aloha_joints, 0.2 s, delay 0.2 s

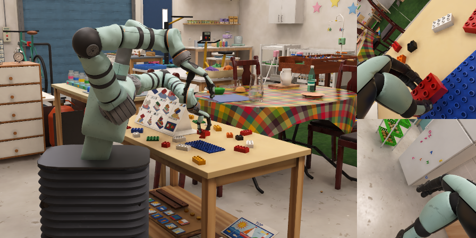R joints 50 147 -5 131 141 -79 87, 372 -311 342, 0 0 -100, 91 -42 0, 81, tips 13 -10 103, 18 89 104, 3 90 105. L joints 77 79 -69 136 87 -113 147, 464 261 75, 0 0 -100, -85 -53 0, 26, tips 12 -18 104, 17 -57 105, 3 -57 105. Torso joints 158. Base. Camera 220 -1742 563, 6 98 -21, 100 -6 0
[1.349, 1.386, -1.205, 2.380, 1.510, -1.978, 2.561, 0.33, 0.012, -0.018, 0.104, 0.017, -0.057, 0.105, 0.003, -0.057, 0.105, 0.872, 2.561, -0.093, 2.283, 2.462, -1.377, 1.520, 1.00, 0.013, -0.010, 0.103, 0.018, 0.089, 0.104, 0.003, 0.090, 0.105, 0.158, 0.000, 0.000, 0.000]

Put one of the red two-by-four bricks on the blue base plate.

[1.275, 1.350, -1.232, 2.358, 1.392, -1.940, 2.555, 0.14, 0.013, -0.038, 0.099, 0.017, -0.044, 0.101, 0.004, -0.050, 0.103, 0.873, 2.561, -0.093, 2.283, 2.463, -1.378, 1.520, 1.00, 0.013, -0.010, 0.103, 0.018, 0.089, 0.104, 0.003, 0.090, 0.105, 0.158, 0.000, 0.000, 0.000]
